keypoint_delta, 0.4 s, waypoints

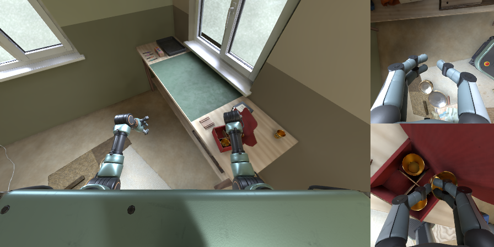R 321 718 375, 40 91 11, 83 -30 -48, 1, tips 0 -9 144, 12 9 146, -12 9 147. L -274 733 428, 14 92 36, 48 25 -84, 17, tips 0 18 146, 12 -17 147, -12 -17 147. Base. Head 0 57. Camera 848, 0 85 53, 100 1 0

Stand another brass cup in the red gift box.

R501527500503499498496502502t500519490i500481491m500480490 L500500500502501496498498503t500500500i500500500m500500500 B500500500
